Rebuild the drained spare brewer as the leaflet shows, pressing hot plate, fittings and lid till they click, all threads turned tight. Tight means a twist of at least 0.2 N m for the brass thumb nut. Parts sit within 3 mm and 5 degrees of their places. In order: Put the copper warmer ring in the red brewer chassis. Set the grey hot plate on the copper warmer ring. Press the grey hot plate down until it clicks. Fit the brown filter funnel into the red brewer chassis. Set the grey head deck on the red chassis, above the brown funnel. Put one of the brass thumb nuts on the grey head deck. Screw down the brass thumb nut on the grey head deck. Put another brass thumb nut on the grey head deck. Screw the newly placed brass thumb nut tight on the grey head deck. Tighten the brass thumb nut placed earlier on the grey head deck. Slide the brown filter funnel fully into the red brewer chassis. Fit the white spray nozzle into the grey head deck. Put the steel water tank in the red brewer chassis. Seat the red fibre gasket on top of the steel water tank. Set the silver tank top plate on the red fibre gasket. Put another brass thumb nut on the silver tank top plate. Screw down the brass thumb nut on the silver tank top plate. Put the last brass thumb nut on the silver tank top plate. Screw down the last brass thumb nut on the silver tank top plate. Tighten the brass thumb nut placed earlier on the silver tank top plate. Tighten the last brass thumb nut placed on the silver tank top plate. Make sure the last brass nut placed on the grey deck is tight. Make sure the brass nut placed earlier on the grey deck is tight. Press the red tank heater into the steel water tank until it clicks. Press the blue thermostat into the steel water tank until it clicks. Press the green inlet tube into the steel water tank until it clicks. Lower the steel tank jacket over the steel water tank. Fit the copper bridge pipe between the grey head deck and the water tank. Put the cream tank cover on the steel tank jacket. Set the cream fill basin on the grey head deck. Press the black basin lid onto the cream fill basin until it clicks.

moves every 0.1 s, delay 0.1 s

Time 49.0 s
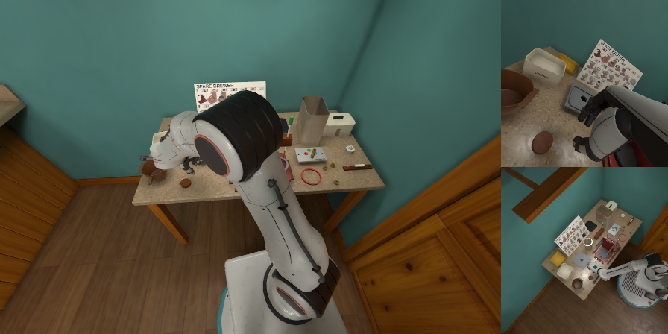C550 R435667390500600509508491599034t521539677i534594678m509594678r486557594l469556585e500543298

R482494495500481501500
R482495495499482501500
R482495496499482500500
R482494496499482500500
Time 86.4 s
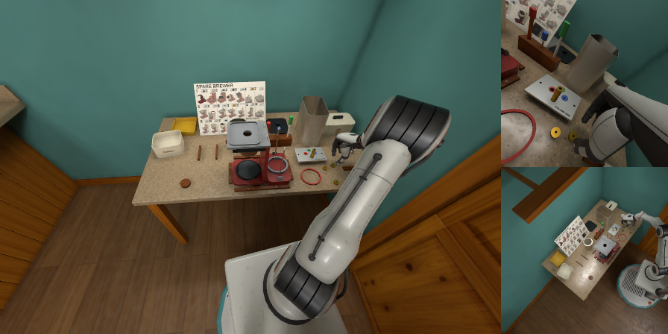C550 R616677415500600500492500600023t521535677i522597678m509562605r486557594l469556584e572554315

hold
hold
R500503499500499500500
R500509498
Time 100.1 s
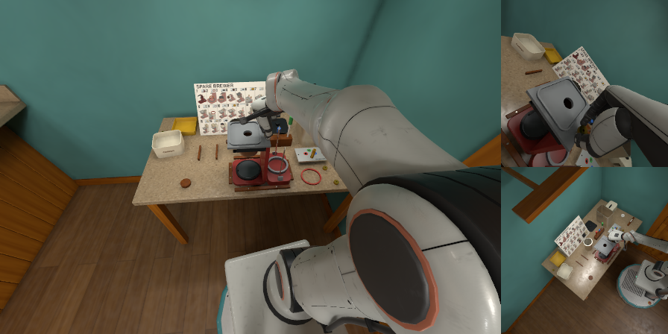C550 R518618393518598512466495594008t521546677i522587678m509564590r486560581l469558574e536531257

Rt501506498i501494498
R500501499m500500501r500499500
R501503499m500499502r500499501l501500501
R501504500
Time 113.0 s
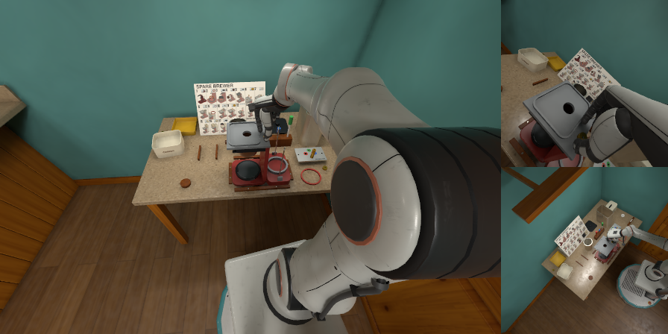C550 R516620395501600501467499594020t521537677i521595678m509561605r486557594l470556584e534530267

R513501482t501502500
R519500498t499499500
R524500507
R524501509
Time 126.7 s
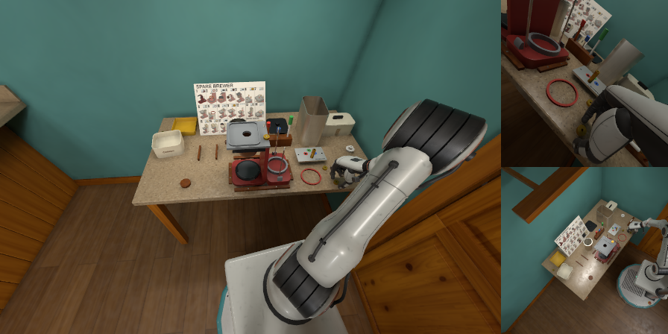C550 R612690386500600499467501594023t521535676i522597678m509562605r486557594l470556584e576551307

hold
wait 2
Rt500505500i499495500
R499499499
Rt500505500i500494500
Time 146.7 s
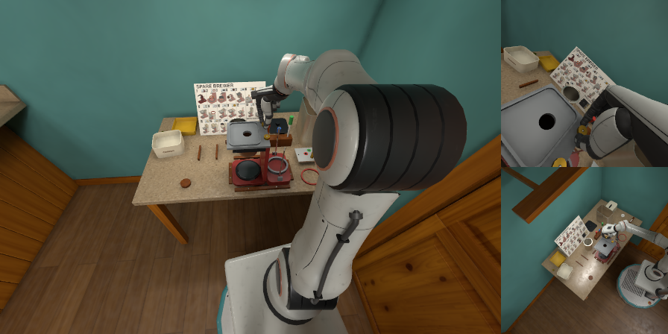C550 R518621414500600500467500594008t521546676i522586678m510564589r485561579l469559573e534531284

R500501498
R500502498
R500502499
R500503499
R500502498
R498501499
hold
R499500499
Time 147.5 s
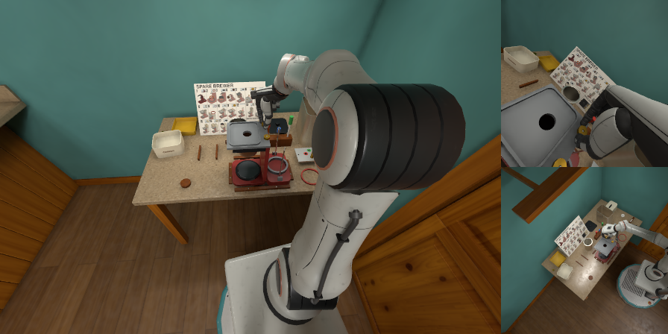C550 R517621414501600500467500594008t520545676i522586678m510564589r485561579l469559573e534532284

R498499500
R498500501
R498500501
R499499500
hold
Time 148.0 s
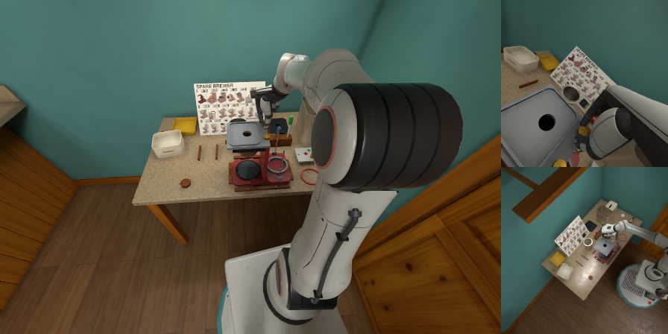C550 R517621414501600500467500594009t520544676i522585678m510564589r485561579l469559573e534532285

R500501500
hold
R499502499
hold
R500501501
R500500502
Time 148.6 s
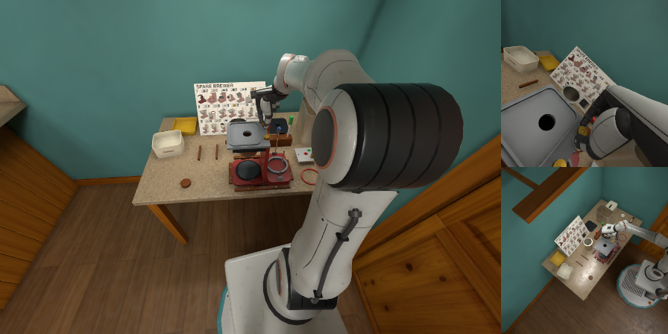C550 R517621414500600500467500594009t520544676i522585678m510564589r485561579l469559573e534532285

R500500502
R500500502
R501499501t502513497i501492498
R501500500
hold
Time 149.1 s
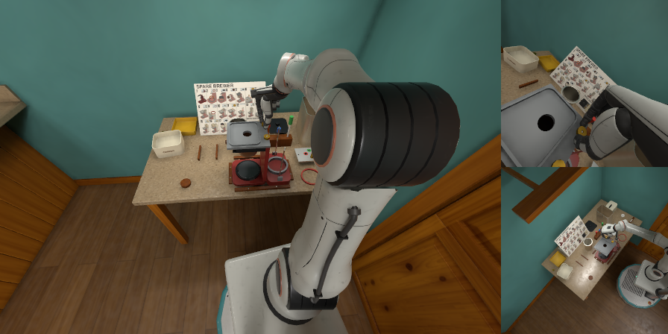C550 R517621415500600500467501594009t522543676i522584678m510564589r485561579l469559573e534532286

R500501500
R500502500
R501502500
R501501501
R502500501
R501501500
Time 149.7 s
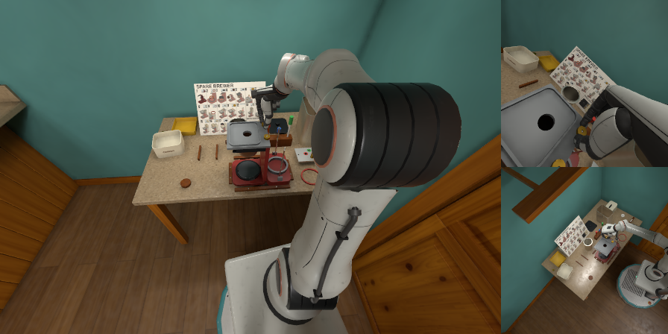C550 R518621415500600500467500594009t522544676i522584678m510564589r485561579l469559573e534532286

hold
R501502500
R501502499
R501503499
R502502500
R503501501
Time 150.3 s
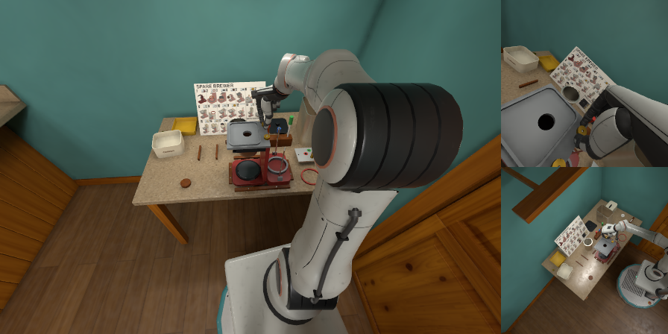C550 R518621414500600500467500594009t522544676i522585678m510564589r485561579l469559573e534532285

R504501501
R504500501
R502499499
R500500499
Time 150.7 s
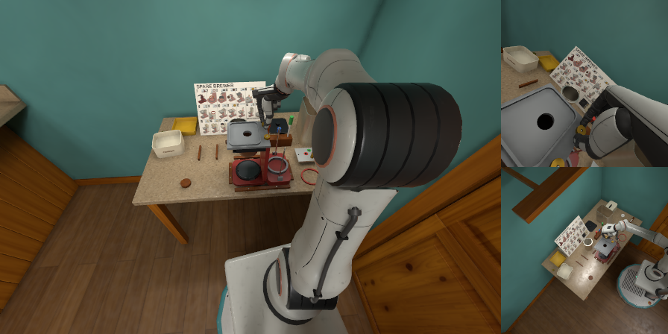C550 R518621414500600500467500594009t524544676i522585678m510564589r485561579l469559573e535532285

R500501499t499511497i502489497
R501502499
R501502499
R501502500
R502501499
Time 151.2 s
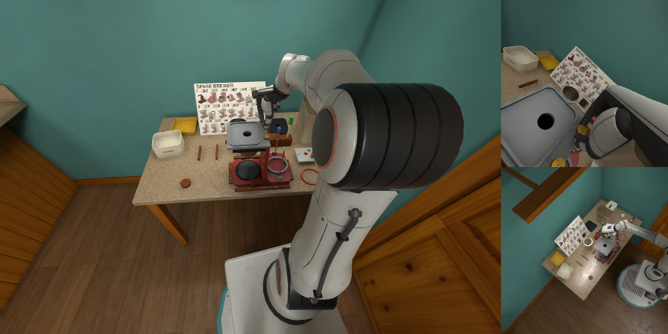C550 R518621414500600500467500594008t523545676i522586678m510564589r485561579l469559573e535532285

R503500498
hold
R502500498
R501500498t498510497
R500501499
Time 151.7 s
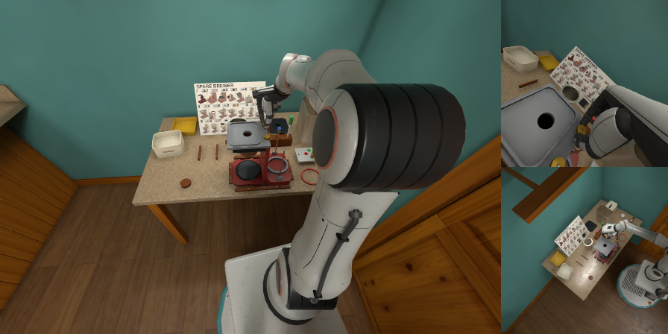C550 R518621414500600500467500594008t523546676i522586679m510564589r485561579l469559573e535532284

hold
R501502499
hold
R501502498
R501501497
hold
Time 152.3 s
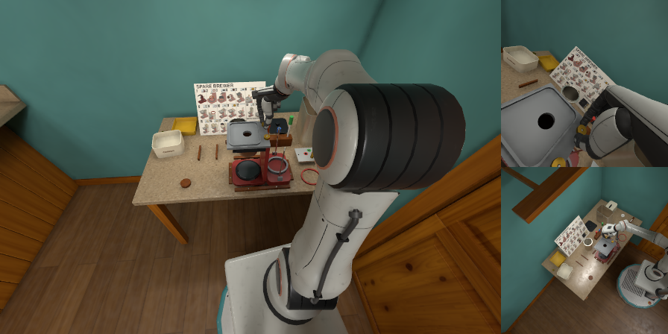C550 R518621414500600500467500594008t522546676i522586679m510564589r485561579l469559573e535532285

R500500496
R500499498
R500500499
R501502499
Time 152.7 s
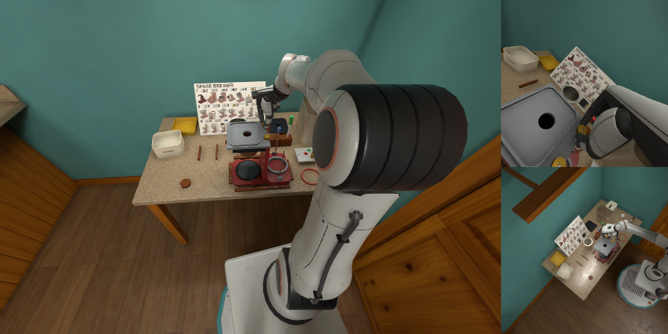C550 R518621414500600500467500594008t522546676i522587679m510564589r485561579l469559573e535531284

hold
R500502499
R500503499
hold
hold
R500499499500500500500
hold
Ri502487496
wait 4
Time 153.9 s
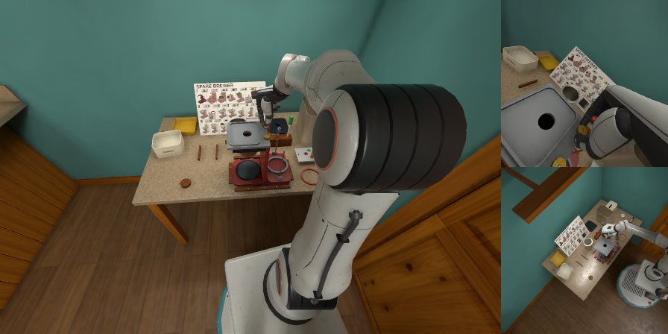C550 R518621414500600500467500594009t522545676i522587678m510564589r485561579l469559573e534532284

hold
Rt499507498i501491497
Rt500502499i501497499
Rt500499500i500501500r501500500l499500500
Rt500499500i500501500
Rt500498500i499501500
Rt500498500i499502500
Rt500495500i500506500m500499502r499499502l501500502
Ri500506500m500500503r500496504l502498505
Rt500498501i500503500m499498510r500498508l502497507
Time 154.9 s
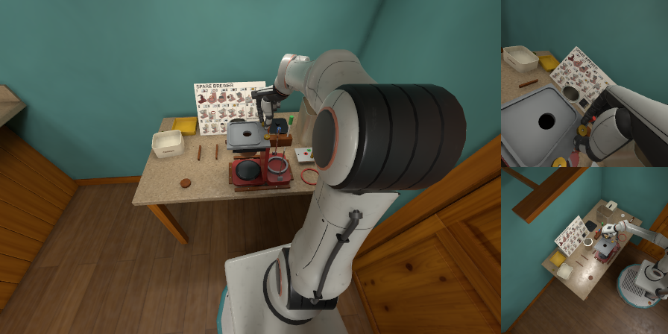C550 R518621414500600500467500594016t521540676i522593678m510563590r486560581l468559574e534532284

Rm499499506r500499506l501499504
Rt500500501m499499509r500500504l500500502
R501498499m500500507r500500503l500500502
R502498498501500499500m500500507r500500503
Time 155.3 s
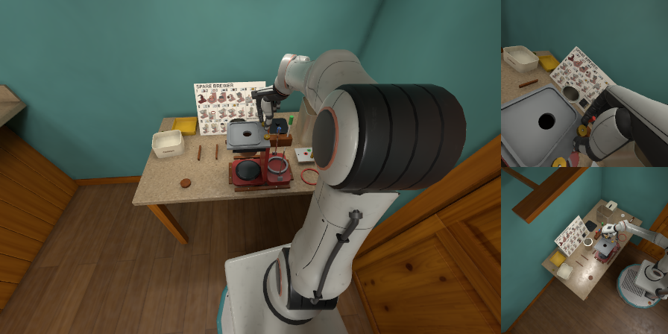C550 R518621414500600500467500594018t521539677i522595679m509561600r486557588l469557579e534532284

Rr500500503l500500502
Rr500500503l501500502
Rr500500503l501500502
hold
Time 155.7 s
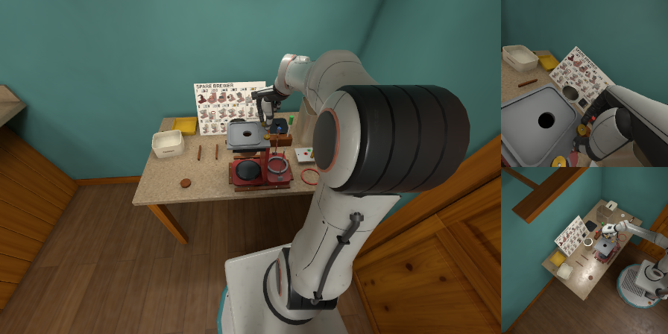C550 R518621414501600501467499594018t521539677i522595678m509561605r486557592l469556582e534531284

R501499499l500499502
R506497501
R511496504
R509497510
R503499514
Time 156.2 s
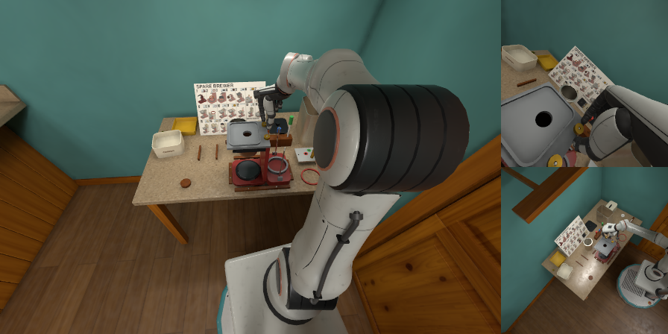C550 R521620414501600501467499594018t521539677i522595678m509561605r486557594l469555585e535531284

R492500507
R483499497500500500500
R478499491
R478500489t505503499
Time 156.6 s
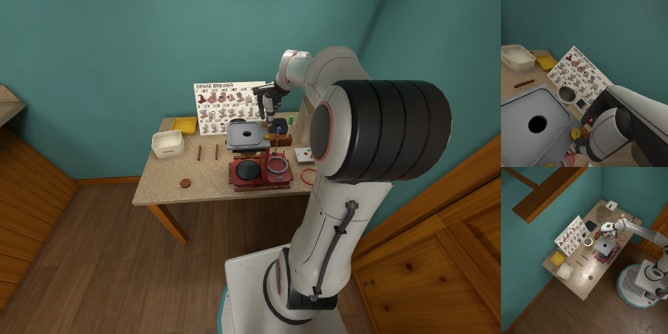C550 R518620417501600501467500594021t517536677i522595678m509561605r486557594l469555585e534532287

R489500481t506506499
R504500474
R516499483t500501500
R520499497t499499500i500496499
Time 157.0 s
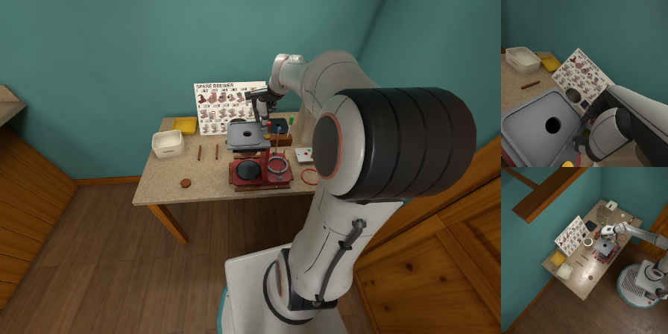C550 R514620410502600501467499594019t523540676i521598679m509562605r486557594l469555585e534531280

R523499507
R525500510i499495498
R513501517
R497500522i500492498
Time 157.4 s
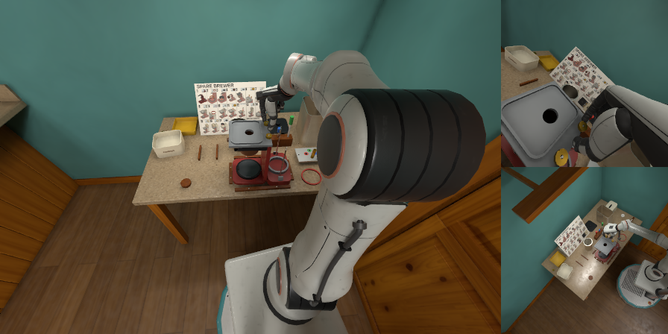C550 R523620412501600501466499594020t522539676i521599679m509562605r486557594l469555585e535531282

R484500514i500499500
R480500500
R478499492i500501501
R479500489t503503500
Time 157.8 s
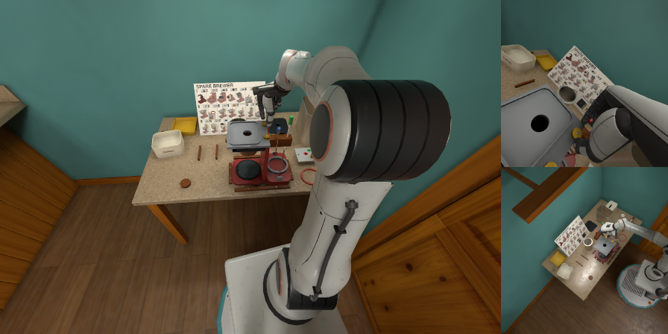C550 R518620417501600500466500594020t518536677i522593677m509561605r486557594l469555585e534532287

R491500481t503504500
R506499474
R516498482
R520499496t500499500i501493499
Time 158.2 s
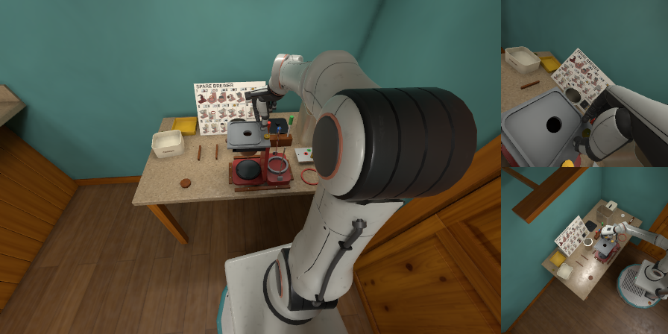C550 R515620410502600501467499594020t522539677i520600679m509562605r486557594l469555585e534531280

R523500507
R525501510i499495499
R514502518
R498501523i500492498
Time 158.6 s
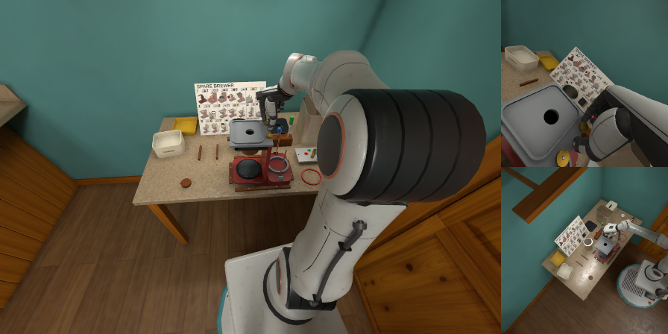C550 R521620411501600501466499594020t522539677i522598679m509561605r486557594l469555585e535531282

R484500514i500498499
R480499499i500501500
R479498491t500501500
R479499489t503503500
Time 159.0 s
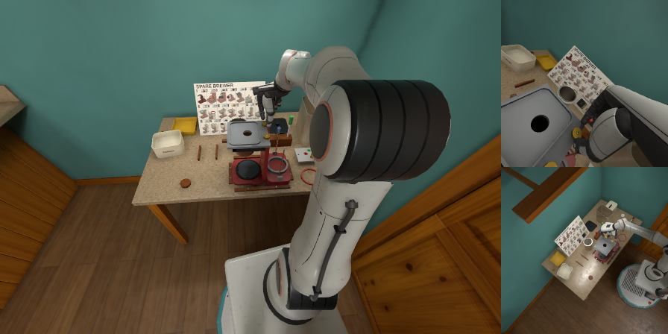C550 R518620417501600500466500594020t519536677i522593677m509561605r486557594l469555585e534532287

R491500481t503504499
R506500475t501501500
R515499482
R520499496t499499500
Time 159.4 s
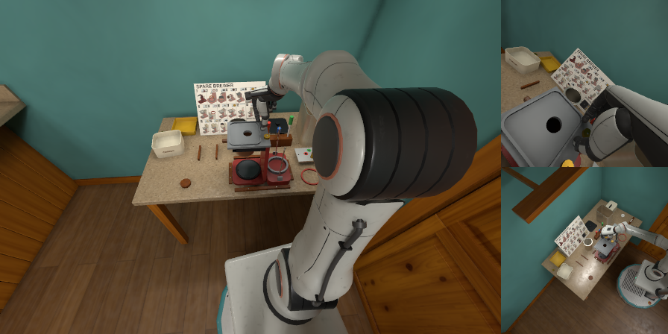C550 R514620412502600501467499594020t522539676i521599679m509562605r486557594l469555585e534531280

R523499506i500497500
R525500510
R514502518i499495499
R499502523i499492498
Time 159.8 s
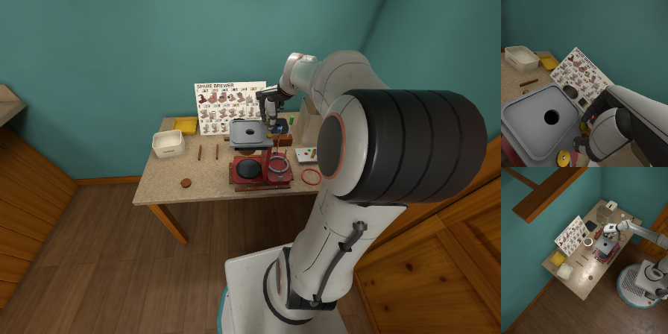C550 R522620412501600501466499594021t521538676i522599679m509561605r486557594l469555585e535531281

R485501514i499497499
R480499500i500501500
R478498492
R479499489t503503500
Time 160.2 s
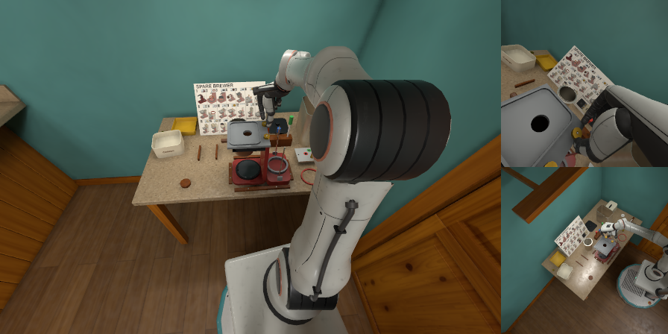C550 R519620418501600500467500594019t519537676i521593678m509561605r486557594l469555585e534532287

R491500481t503504500
R506499474t501501500
R516499482
R520500497i501493499
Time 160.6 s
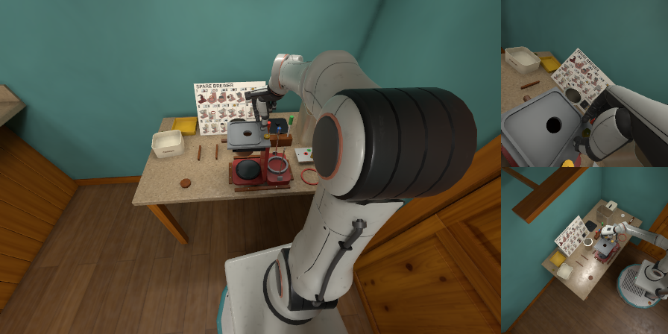C550 R514620410502600501467499594020t522539677i521600679m509562605r486557594l469555585e534531280

R523500507
R526500509
R517502509i499494499
R503502508
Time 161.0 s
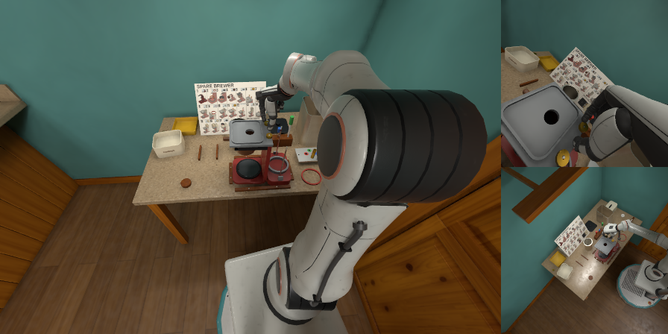C550 R522619412501600501466499594020t522539677i522599679m509561605r486557594l469555585e535531281

R490500504
R486499499i499500500
R490499498i500501500
hold
